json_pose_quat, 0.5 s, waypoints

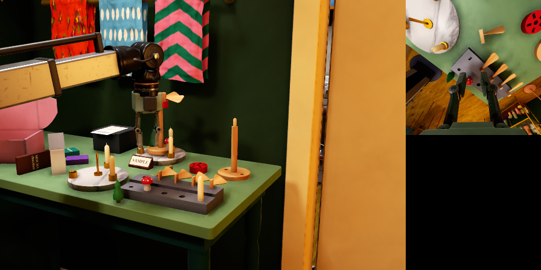R 741 -232 140, 0 1 -100, 74 -68 -1, 30. Base. Camera -168 -880 426, 86 45 -24, 47 -88 0
{"arm": {"position": [0.741, -0.232, 0.140], "rotation": [0.005, -0.916, -0.402, -0.001], "gripper": 0.030}, "base": [0.000, 0.000, 0.000]}

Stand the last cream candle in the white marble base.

{"arm": {"position": [0.687, -0.422, 0.125], "rotation": [-0.002, -0.958, -0.288, 0.002]}}
